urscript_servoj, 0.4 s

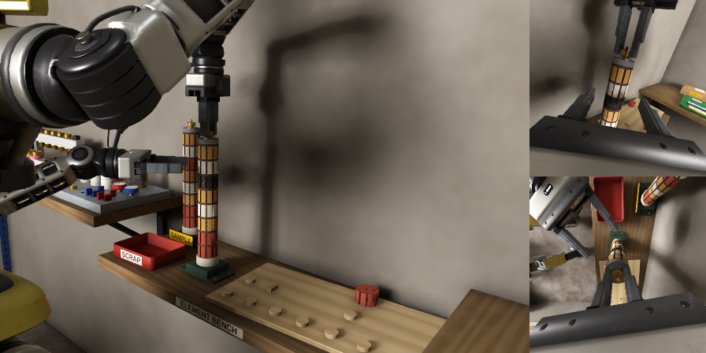R joints 130 11 -127 85 -47 72 138, 464 -49 336, 0 0 -100, 99 10 0, 21. L joints 3 21 -24 120 71 -33 -43, 429 4 258, 54 -84 0, -84 -54 0, 76. Torso joints 407. Base. Camera -305 -626 442, 85 48 -21, 50 -87 3
servoj([2.2627, 0.1934, -2.2143, 1.4780, -0.8123, 1.2596, 2.4021]) # right
rq_move(206) # right
servoj([0.0609, 0.3703, -0.4141, 2.1023, 1.2393, -0.5742, -0.7561]) # left
rq_move(79) # left
set_torso([0.407])
set_base([0.000, 0.000, 0.0000])

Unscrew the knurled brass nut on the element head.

servoj([2.2495, 0.2035, -2.1938, 1.4782, -0.8334, 1.2712, 2.3101]) # right
rq_move(255) # right
